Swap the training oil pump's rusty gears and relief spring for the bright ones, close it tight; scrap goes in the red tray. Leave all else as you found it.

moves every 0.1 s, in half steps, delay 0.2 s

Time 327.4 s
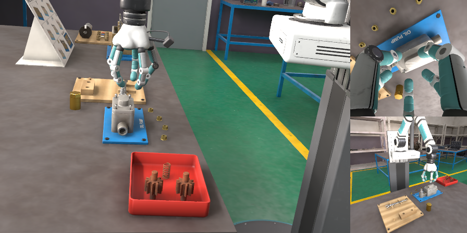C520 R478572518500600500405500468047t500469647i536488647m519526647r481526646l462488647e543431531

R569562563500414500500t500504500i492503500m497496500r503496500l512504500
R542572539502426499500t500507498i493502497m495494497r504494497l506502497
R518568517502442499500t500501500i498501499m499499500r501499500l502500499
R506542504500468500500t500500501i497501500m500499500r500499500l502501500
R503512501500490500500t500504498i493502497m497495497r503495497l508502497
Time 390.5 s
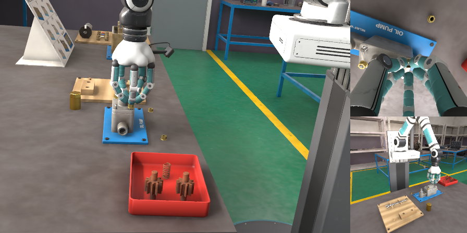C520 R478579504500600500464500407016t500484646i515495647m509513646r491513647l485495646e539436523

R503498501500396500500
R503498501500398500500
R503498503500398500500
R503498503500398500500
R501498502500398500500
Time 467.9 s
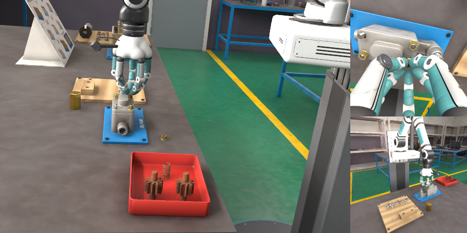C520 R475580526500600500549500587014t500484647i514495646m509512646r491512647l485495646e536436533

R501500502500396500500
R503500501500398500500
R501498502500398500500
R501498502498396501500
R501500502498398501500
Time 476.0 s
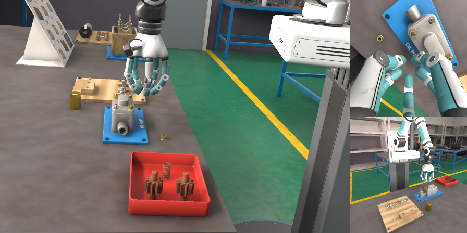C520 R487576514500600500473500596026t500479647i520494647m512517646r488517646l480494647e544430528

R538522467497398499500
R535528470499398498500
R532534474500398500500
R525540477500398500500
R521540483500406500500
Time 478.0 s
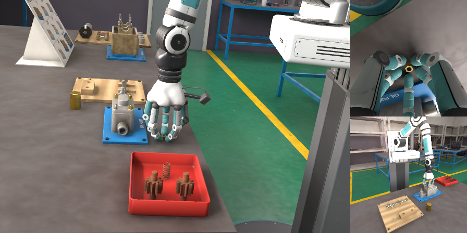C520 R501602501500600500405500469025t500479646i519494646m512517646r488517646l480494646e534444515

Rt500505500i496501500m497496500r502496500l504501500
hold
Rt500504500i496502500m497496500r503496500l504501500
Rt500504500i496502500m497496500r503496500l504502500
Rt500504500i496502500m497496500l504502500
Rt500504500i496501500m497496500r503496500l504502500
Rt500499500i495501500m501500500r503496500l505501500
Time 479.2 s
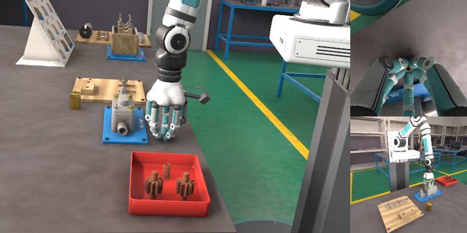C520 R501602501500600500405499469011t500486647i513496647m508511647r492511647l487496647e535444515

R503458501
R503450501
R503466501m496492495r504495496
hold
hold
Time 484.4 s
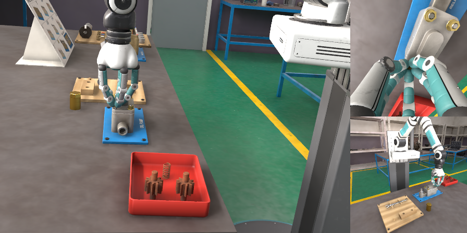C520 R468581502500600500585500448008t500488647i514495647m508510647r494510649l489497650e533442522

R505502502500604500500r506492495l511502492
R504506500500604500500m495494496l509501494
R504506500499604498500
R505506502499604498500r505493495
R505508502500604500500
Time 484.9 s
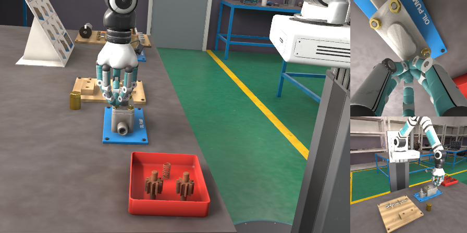C520 R468581502499600500505500400002t500491646i511496647m507508646r495507647l490498647e534442522

R505506502500604500500
R505506502497604499500
R505508502497604499500
R505508502500604500500
R504506500500604500500
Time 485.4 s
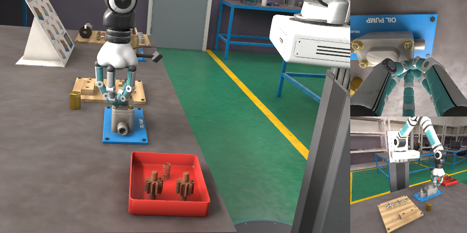C520 R468581503500600500420500439002t500492646i511496647m507508646r495508647l490498647e533442522

R504506500500604500500
R504506500500604500500
R504506500498604501500
R504506500498604501500
R504506500500604500500
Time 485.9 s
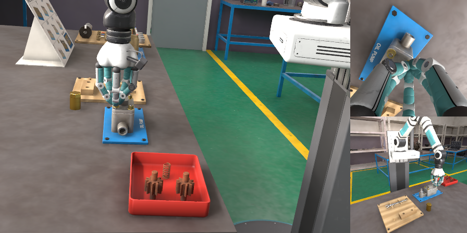C520 R468581503500600500405500531002t500492646i511497647m507508646r495508647l490498647e533442522

R504506500500604500500
R503506501498604501500
R503506501498604501500
R502506499500604500500
R502506499500604500500
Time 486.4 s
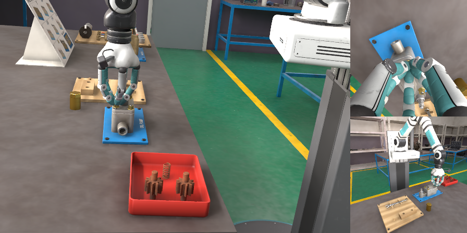C520 R468581503500600500472500596002t500492646i511497647m507508646r495508647l490498647e533442522

R502506499500604500500
R503506501500604500500
R503506501500604500500
R503506501500584500500
R503506501500544500500
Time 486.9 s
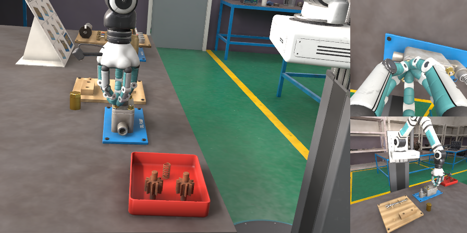C520 R469581503500600500563500578002t500493645i511497647m507508646r495508647l490498647e533442522

hold
hold
R503494501
R503484501500492500500t500501499i494501496m496496497r503494496l507501496
R501486502500456500500t500497500i499500498m500501499r499500498l500499498
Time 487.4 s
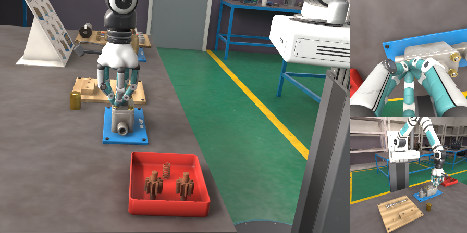C520 R469581502500600500583500556002t500492646i511497647m507508646r495508647l490498647e533442522

R501492502501418502500t500493500i504499499m502504500r496504499l496498499
R501496502501402502500i504499500m502505500r496505500l496498499
R503496501500398500500
R503498503500398500500
R502498504498398501500
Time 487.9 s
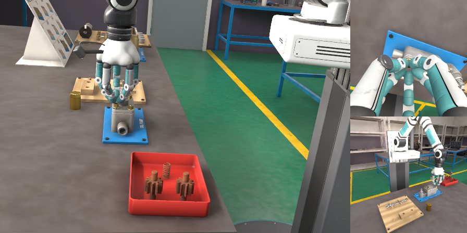C520 R468579502500600500536500593013t500485646i514495646m508512646r492511646l486496646e535441522

R501498502500398500500
R501498502500396500500
R503500501500396500500
R501498502500398500500
R501498502500398500500
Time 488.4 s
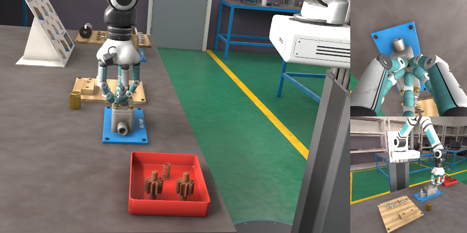C520 R468579503500600500443500582016t500484646i515495646m509513646r491513647l485495646e535441522

R501498502500398500500
R503498501500398500500
R502498499500396500500
R502498499500396500500
R503498501500398500500
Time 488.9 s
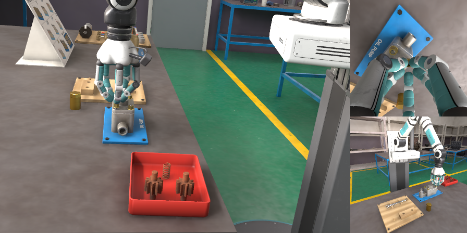C520 R468579503500600500400500500016t500484646i515495646m509513646r491513647l485495646e534441522

R501498502500398500500
R501498502500396500500
R503500501500396500500
R503498501500398500500
R503498501500398500500
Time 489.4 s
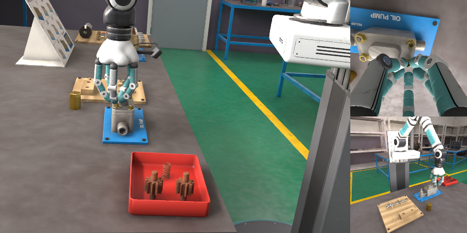C520 R468579502500600500444500417016t500484646i515495646m509513646r491513647l485495646e534441522

R503498501500398500500
R503498501500398500500
R503498501498396501500
R503498501498396501500
R503498503501398502500
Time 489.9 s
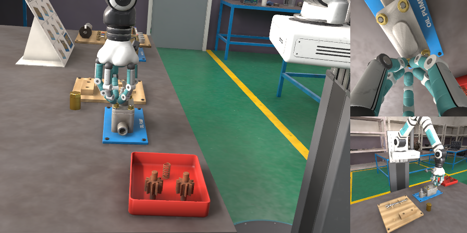C520 R468579502500600500537500407016t500484646i515495646m509513646r491513647l485495646e534441522

R503498503501398502500
R503498501500398500500
R501498502500416500500
R501498502500456500500
hold
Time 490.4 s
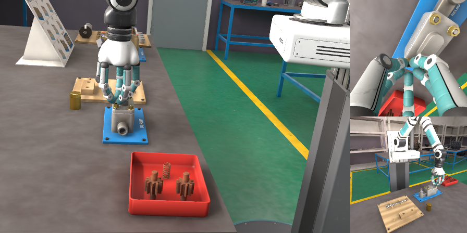C520 R469579502500600500597500476016t500484646i515495646m509513646r491513647l485495646e534441522

hold
R503510501t500501500i499500500m500499500r501499500l501500500
R503518501t500504500i496501500m498496500r503496500l504501500
R503514501498502501500
R503504501498512501500t500504500i495502500r503496500l504502500
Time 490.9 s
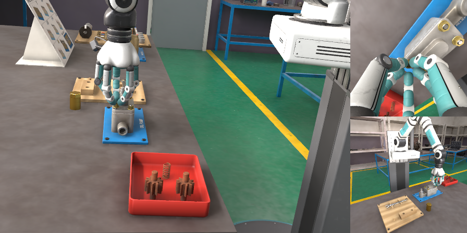C520 R469581502500600500599500488015t500485646i515495647m509513646r491513647l486495646e534442522

R503500503500546500500t500499500i500500499m501500500r503495500l505502500
R503500501500582500500m500501500r501499499l503501500
R503502501500600500500t500506497i491503495m494493495r506492494l509502495
R503502503499604498500t500513493i482507490m488485490r510485488l516504489
R503502503499604498500t500518489i477510484m484479483r513478482l523506482
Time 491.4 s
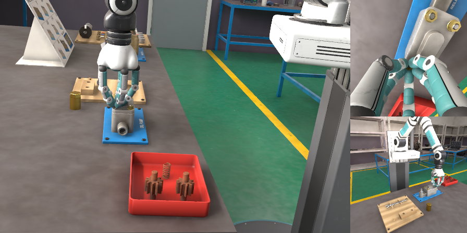C520 R468582502500600500590500456011t500486647i513495647m509511647r493510648l488497648e533442522

R503502503500604500500t500513493i483508489m488486489r510484488l517504488
R503506501500604500500t500509495i486505491m491489491r508488491l512504491
R503506501499604498500i485505491l513505491
R503506501499604498500t500500502i503500502m501503502r498502502l497499502
R503506501500604500500t500502502
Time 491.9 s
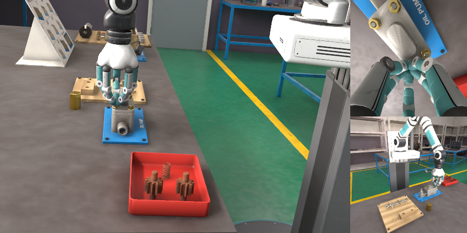C520 R468581502500600500505500400002t500490645i509496645m507507645r495507645l492497645e533442522

R504506500500604500500t500504500
R504506500500606500500t500505497i494503497m496495497r504494496l506502497
R504506500500606500500t500506495i490503494m494493495r505492495l508503495
R503506501500604500500t500505496
R503506501498604501500i493502496
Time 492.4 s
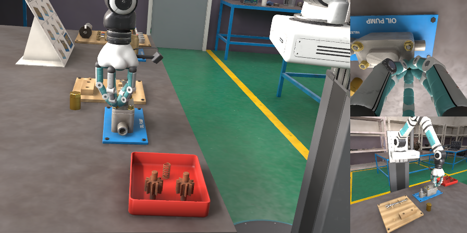C520 R468581503500600500420500440006t500490647i512496647m507509646r494509647l490496646e533442522

R503506501498604501500
R503506501500604500500
R504506500499604498500
R504506500498604501500
R505506502500604500500
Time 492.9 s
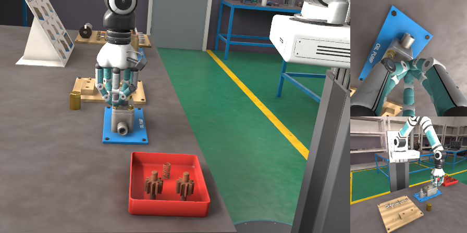C520 R468581503500600500405500531003t500492645i510497646m506508646r494508646l490497646e533442522

R504506500500604500500
R504506500500604500500
R504506500500604500500
R504506500500604500500
R504506500500604500500
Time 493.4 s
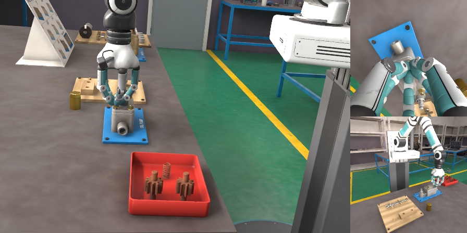C520 R468581503500600500472500596003t500492645i510497646m506509646r494508646l490497646e533442522

R504506500500604500500
R503506501500604500500
R503506501500604500500
R503506501500584500500
R503506501500544500500
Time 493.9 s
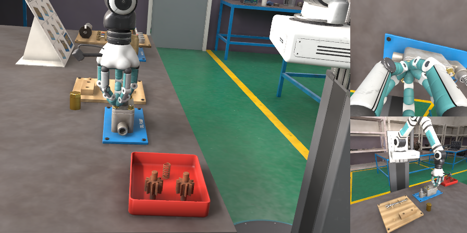C520 R468582503500600500563500578003t500492645i511497646m506509646r494509646l490497646e533443522

hold
hold
R503492501
R503482501500494500500t500500499i496501498m497497498r503496497l505501498
R503484501500458500500t500497500i501499499m500501499r500501498l500500499
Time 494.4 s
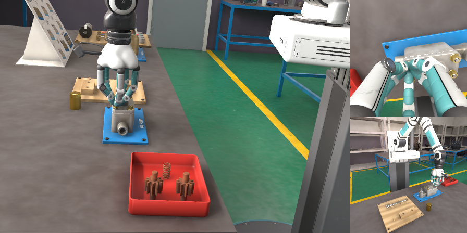C520 R469581503500600500582500557003t500492645i511497646m506509646r494509646l490497646e533442522

R503492501500418500500t500494501i504498501m503504501r497504500l496499501
R503496501498402501500t500494501i504499501r497504500l496499500
R503498501498398501500t500496501i503499501m502503501
R502498504501396502500l498499500
R501498502501396502500
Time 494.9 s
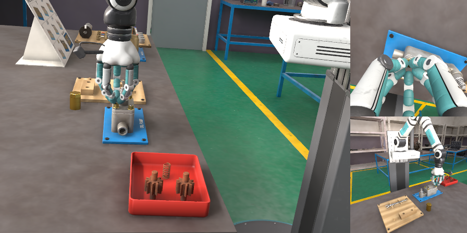C520 R469579502500600500536500593013t500485646i514495646m509512646r492512646l486496646e534441522

R501498502500398500500
R501498502500398500500
R501498502500398500500
R503498501500398500500
R503498501500398500500
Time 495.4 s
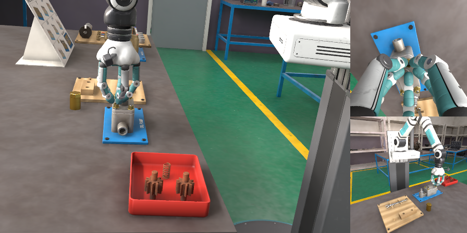C520 R468579503500600500443500582016t500484647i515495647m509513647r491513646l485495646e534441522

R501498502500396500500
R501498502500396500500
R503500501500398500500
R503498501500398500500
R503498501500398500500
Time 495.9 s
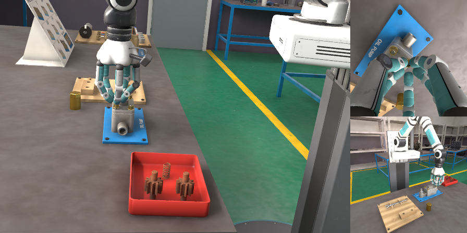C520 R468579503500600500400500499016t500484647i515495647m509513647r491513646l485495646e534441522

R500498500500398500500
R500498500500396500500
R503498501500396500500
R503498501500398500500
R503498501500398500500
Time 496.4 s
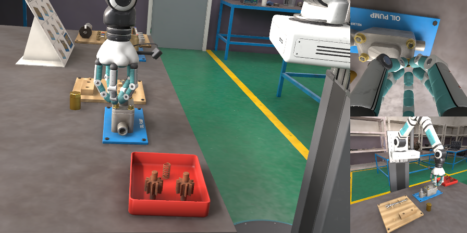C520 R468579502500600500444500417016t500484647i515495647m509513647r491513646l485495646e534441522

R503498501500396500500
R503498501500396500500
R503498501500398500500
R503498503498398501500
R503498503498398501500
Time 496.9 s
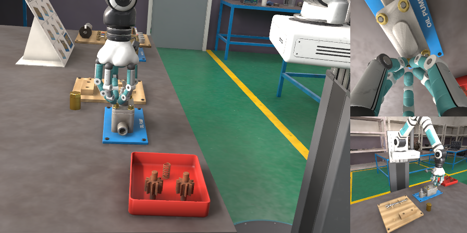C520 R468579502500600500537500407016t500484647i515495647m509513647r491513646l485495646e534441522

R501498502501398502500
R501498502501396502500
R503498501500416500500
R503498503500458500500
hold
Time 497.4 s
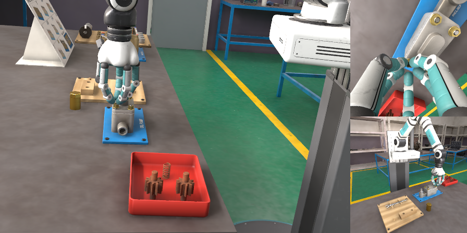C520 R468580502500600500597500477016t500484647i515495647m509513647r491513646l485495646e534441522

hold
R503510501t500502500i498501500m499499500r500499500l501501500
R503518501t500505500i495502500m497496500r502497500l504502500
R501514502500502500500t500505500
R501504502500510500500i497501500m497495500r503496500l505501500
